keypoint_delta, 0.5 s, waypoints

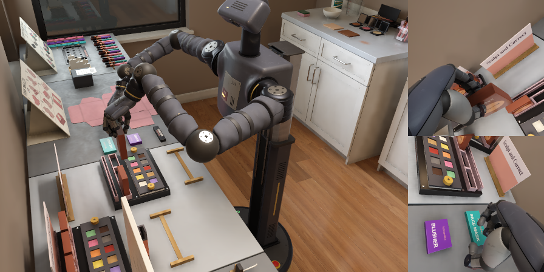R -368 908 1461, 0 100 0, -28 0 -96, 21, tips 17 22 107, 17 72 108, 6 44 74, -10 40 66, -21 39 60. L -279 692 1040, 2 100 -3, 93 0 37, 18, tips 15 -29 124, 24 -61 126, 6 -62 125, -10 -43 56, -22 -42 51. Base. Camera 1019, 1 56 83, 100 -1 0

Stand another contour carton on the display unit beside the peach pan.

R500500500502500504499500495t500500500i500501500m500500500r500500500l500500500 L455555593488500492516500502t501490498i499506499m500503499r500500500l501500500 B500500500
